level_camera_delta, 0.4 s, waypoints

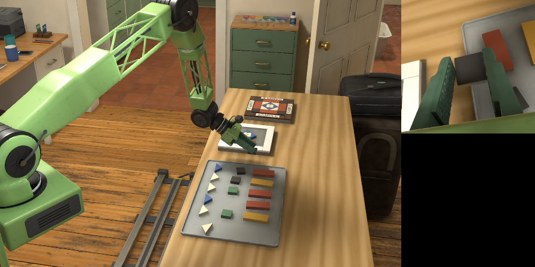R 200 974 1607, 80 57 -18, -22 0 -98, 33. Base. Camera 1886, -1 49 87, 100 1 0

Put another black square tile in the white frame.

R533514606500500500495 B500500500
